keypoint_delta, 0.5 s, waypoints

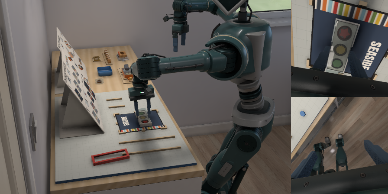R 165 613 1998, 0 100 0, 39 0 92, 110. L -25 818 1652, 7 100 -2, -98 7 -20, 44. Base. Camera 871, -1 41 91, 100 2 0

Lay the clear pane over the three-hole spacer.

R500500500 L499511499511499503489500498 B500500500
